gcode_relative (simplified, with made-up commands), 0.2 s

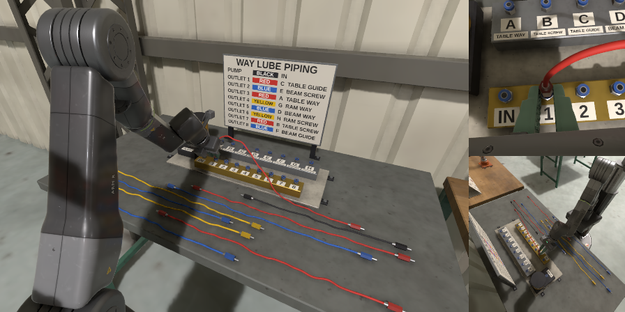R 670 144 874, 61 2 -79, 7 -100 3, 13. Base. Camera 27 -307 1356, 74 42 -53, 49 -87 0

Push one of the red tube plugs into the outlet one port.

G91 G1 X-0.4 Y0.0 Z-4.5 A0.0 B0.0 C0.0 S0.4
